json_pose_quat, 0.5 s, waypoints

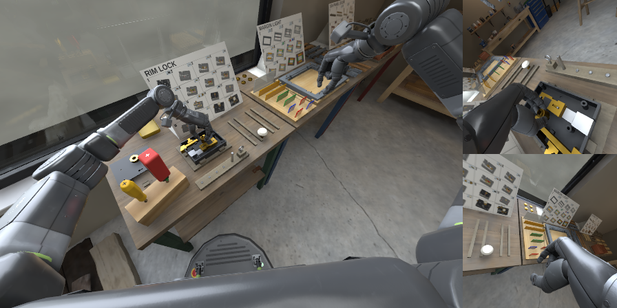R 529 -346 282, -2 -2 -100, 100 0 -2, 14, tips 15 26 124, 16 67 125, 6 43 74, -10 40 66, -21 39 60. L 554 67 53, -5 -3 -100, -7 100 -2, 11, tips 15 -33 124, 24 -59 126, 6 -60 124, -10 -43 56, -22 -42 51. Base. Head -6 51. Camera 102 -9 558, 57 -6 -82, -10 -100 1
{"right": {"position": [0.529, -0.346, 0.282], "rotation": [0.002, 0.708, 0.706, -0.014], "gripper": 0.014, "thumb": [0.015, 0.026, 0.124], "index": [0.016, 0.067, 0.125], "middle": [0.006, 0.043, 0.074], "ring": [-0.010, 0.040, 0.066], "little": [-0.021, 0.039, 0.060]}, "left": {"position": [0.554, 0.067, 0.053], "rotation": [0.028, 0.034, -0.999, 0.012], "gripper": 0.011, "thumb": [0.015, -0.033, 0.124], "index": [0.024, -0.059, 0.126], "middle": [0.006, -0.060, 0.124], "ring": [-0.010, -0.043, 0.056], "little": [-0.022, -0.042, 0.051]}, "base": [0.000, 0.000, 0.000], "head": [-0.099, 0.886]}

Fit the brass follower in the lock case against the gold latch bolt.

{"right": {"middle": [0.006, 0.044, 0.073], "ring": [-0.010, 0.040, 0.065]}, "left": {"position": [0.553, 0.066, 0.051], "rotation": [0.026, 0.039, -0.999, 0.009], "gripper": 0.000, "thumb": [0.017, -0.057, 0.115], "index": [0.021, -0.045, 0.121], "middle": [0.006, -0.050, 0.120], "ring": [-0.011, -0.043, 0.056], "little": [-0.021, -0.042, 0.052]}, "base": [0.000, 0.000, -0.001]}
